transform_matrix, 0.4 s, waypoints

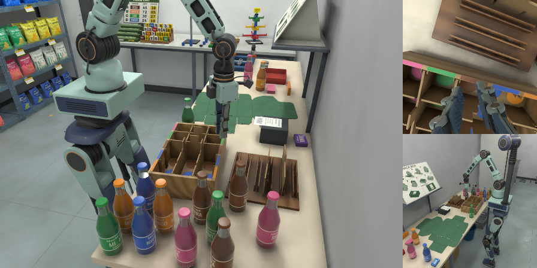R 468 -31 168, 0 0 -100, 58 -82 0, 22. Base. Camera 617 -853 655, -22 83 -52, 97 26 0
matrix: 0.817 0.577 -0.003 0.468 0.577 -0.817 -0.001 -0.031 -0.004 -0.001 -1.000 0.168; gripper: 0.022
base: 0.000 0.000 0.000

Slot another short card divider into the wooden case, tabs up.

matrix: 0.501 0.866 0.006 0.543 0.866 -0.501 -0.006 -0.044 -0.002 0.008 -1.000 0.171
